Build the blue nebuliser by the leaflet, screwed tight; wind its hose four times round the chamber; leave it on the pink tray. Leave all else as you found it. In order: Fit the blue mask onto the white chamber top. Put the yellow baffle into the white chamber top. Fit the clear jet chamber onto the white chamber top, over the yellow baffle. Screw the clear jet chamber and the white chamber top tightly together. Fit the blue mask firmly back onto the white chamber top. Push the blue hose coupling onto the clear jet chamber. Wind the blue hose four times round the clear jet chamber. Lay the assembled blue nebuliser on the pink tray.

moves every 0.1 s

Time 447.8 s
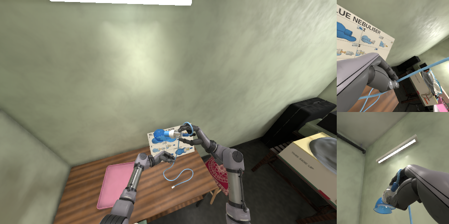C540 R516607331401510506495419558027t514529624i523571625m505571626r488543556l472540551e561646238 L510685342596518478482475405001t515464626i521448626m505449627r489453621l472452609e452643253 E506540

hold
hold
R499500502500501500500 L500500501
R498500513502505499500 L501499501499500500500
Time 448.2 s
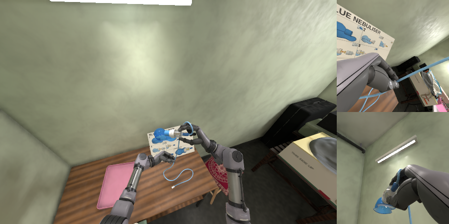C540 R516607331401510508496418558027t514529624i523571625m505571626r488543556l472540551e561646238 L510686341596518478483475405001t515464626i521448626m505449627r489453621l472452609e452643252 E506540

R497501525504509496500 L503498501498500499500
R497502536505513493500 L504497501497500498500
R499504542505516491500 L505497501496501499500
R502507545506518488500 L506497501496501499500
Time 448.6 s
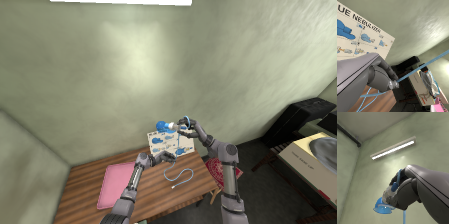C540 R516608345405517525498415553027t514529624i523571625m505571626r488543556l472540551e558641244 L511685342596515477482472406001t515464626i521448626m505449627r489453621l472452609e452642253 E506540

R505510544506519485500 L506497502497501500500
R508513541506518483500 L505499501497502500500
R509515537505517481500 L503500500498502501500
R512516533504516480500 L501500501498502502500
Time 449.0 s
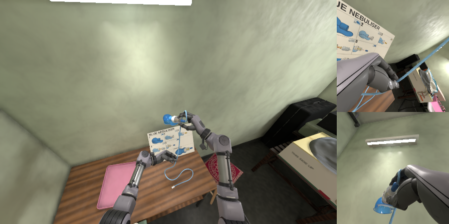C540 R519614363419534548491412547027t514529624i523571625m505571626r488543556l472540551e555635251 L513684342595515474480468407001t515464626i521448626m505449627r489453621l472452609e454640256 E506540

R514518530504514478500 L500502500499502504500
R515519525503512478500 L499503501500502504500
R515519523502511477500 L500503502501503505500
R516519519500509476500 L499503502501503506500
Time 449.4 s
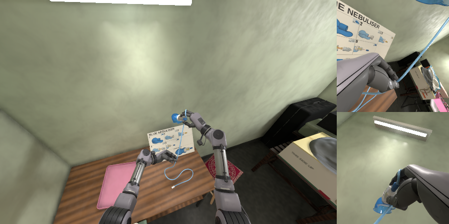C540 R525622374443553562472416547027t514529624i523571625m505571626r488543556l472540551e553630255 L513685342594520471479467408001t515464626i521448626m505449627r489453621l472452609e454638258 E506540

R517519515499507476500 L500502503502503506500
R518517512498506475500 L502502502503503506500
R517515510496505475500 L503500503505504506500
R519510507495503475500 L506497504506505506500
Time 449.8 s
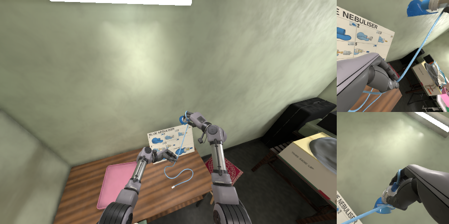C540 R533630380469570564450431552027t514529624i523571625m505571626r488543556l472540551e551625259 L513686343590529468477469408001t515464626i521448626m505449627r489453621l472452609e456635260 E506540

R523507505493503476500 L509494505507505506500
R527502503492503477500 L514490505508505506500
R529499500490504477500 L517487505509506505500
R532496498489505478500 L518483506510507504500
